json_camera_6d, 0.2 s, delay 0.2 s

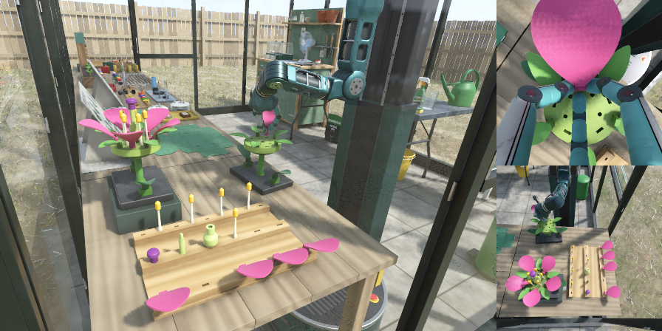R 62 -136 1083, 11 71 70, 61 51 -61, 11, tips 0 -14 153, 15 9 153, -9 5 151. Base. Camera 509, 4 -91 -41
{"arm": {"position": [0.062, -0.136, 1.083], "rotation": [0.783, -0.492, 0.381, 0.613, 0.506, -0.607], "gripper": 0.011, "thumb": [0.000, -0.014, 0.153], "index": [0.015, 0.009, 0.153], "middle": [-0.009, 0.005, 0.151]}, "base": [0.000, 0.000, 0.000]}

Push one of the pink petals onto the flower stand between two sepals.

{"arm": {"position": [0.062, -0.131, 1.085], "rotation": [0.783, -0.492, 0.382, 0.614, 0.506, -0.606], "gripper": 0.000, "thumb": [0.000, -0.011, 0.151], "index": [0.010, 0.006, 0.151], "middle": [-0.008, 0.005, 0.150]}, "base": [0.000, 0.000, 0.000]}
